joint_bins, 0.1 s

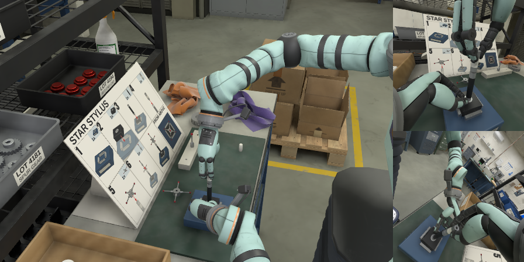R joints 71 40 -67 92 113 -67 -11, 457 -12 1021, 0 -2 -100, 3 100 -2, 2, tips 10 31 104, 21 46 105, 5 45 104. L joints 33 37 -54 105 32 -42 101, 455 6 927, 1 -75 -67, -100 -1 0, 0, tips 15 -32 105, 14 -46 105, 5 -37 61. Torso joints 340. Base. Camera 284 649 1649, 24 -77 -59, -96 -28 -2

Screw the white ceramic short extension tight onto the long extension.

129 130 123 143 87 126 200 0 128 128 128 128 128 128 128 128 128 128 128 128 128 128 128 128 0 128 128 128 128 128 128 128 128 128 128 128 128 128
